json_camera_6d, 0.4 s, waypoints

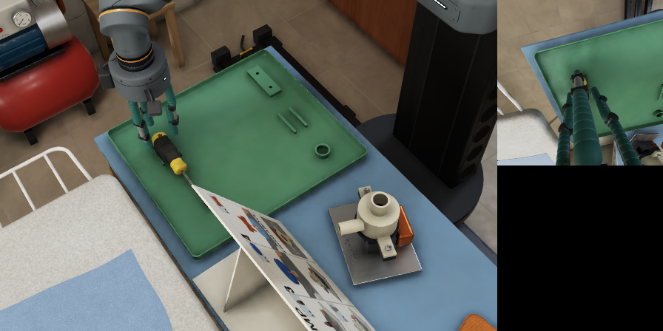R -181 -70 1283, 6 58 81, 45 -74 50, 50. Base. Camera 1862, -6 -58 -81
{"arm": {"position": [-0.181, -0.070, 1.283], "rotation": [-0.892, -0.332, 0.307, 0.448, -0.743, 0.497], "gripper": 0.050}, "base": [0.000, 0.000, 0.000]}

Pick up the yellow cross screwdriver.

{"arm": {"position": [-0.179, -0.053, 1.305], "rotation": [-0.891, -0.332, 0.309, 0.449, -0.744, 0.494], "gripper": 0.050}, "base": [0.000, 0.000, 0.000]}
